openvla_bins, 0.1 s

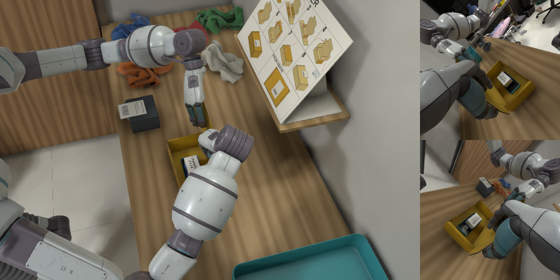R 18 64 1308, 15 55 82, -50 -68 54, 53, tips 18 19 153, 30 90 155, 6 94 155. L -40 -86 1430, 18 62 76, -6 -77 64, 54, tips 19 -18 153, 30 -90 155, 6 -94 155. Base. Camera 1239, 0 -63 -78

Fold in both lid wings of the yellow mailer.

125 128 128 130 135 137 68 128 139 126 128 123 127 128 127 127 126 129 127 126 121 119 55 129 118 126 128 135 126 128 131 127 128 128 128
